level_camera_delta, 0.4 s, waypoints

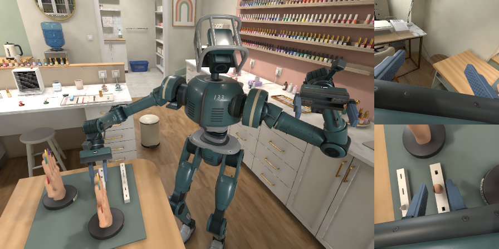R -318 571 621, 20 81 -55, -94 1 -34, 34. L 350 208 470, -36 23 -91, -93 2 37, 110. Base. Camera 652, 2 46 89, 100 -3 0

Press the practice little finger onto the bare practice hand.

R500517500498500500500 L500500500 B500500500
